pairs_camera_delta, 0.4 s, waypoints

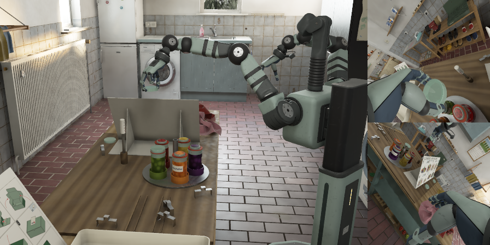R 410 -214 1892, 0 95 31, -100 1 -1, 81, tips 13 -10 103, 18 89 104, 3 90 105, -11 90 102. L -137 -146 1602, 1 95 31, 75 -21 62, 53, tips 12 -6 105, 20 -72 105, 5 -71 105, -8 -36 47. Base. Camera 720, 0 -95 -31

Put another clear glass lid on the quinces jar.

R: position x=+0 y=+0 z=-1 thumb thumb_x=+0 thumb_y=+0 thumb_z=+0 index index_x=+0 index_y=+0 index_z=+0 | L: position x=-16 y=+61 z=-10 rotation rx=+0.0 ry=+14.8 rz=+5.4 grip=-15 thumb thumb_x=+0 thumb_y=-13 thumb_z=-1 index index_x=-1 index_y=+6 index_z=+0 middle middle_x=+0 middle_y=+6 middle_z=-1 ring ring_x=+0 ring_y=+0 ring_z=+0 | base forward=+0 left=+0 turn_left=+0.0
